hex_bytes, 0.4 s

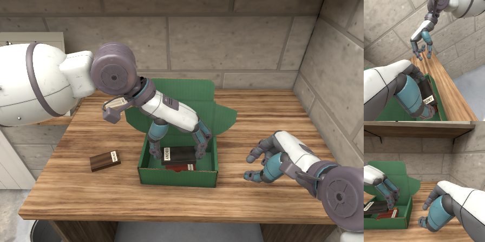R 160 435 346, -47 83 30, 33 -15 93, 11, tips 21 36 153, 23 80 155, 9 54 93. L -14 434 391, -1 100 0, -100 -1 -7, 80, tips 22 -9 153, 30 -109 155, 6 -110 155. Base. Camera 1379, -1 65 76, 100 1 0

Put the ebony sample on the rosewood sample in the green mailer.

800800800800800800E8B8008008008008008008008008006B57AEB0E8148008107467EB7FD7FE800800800800800800800800800
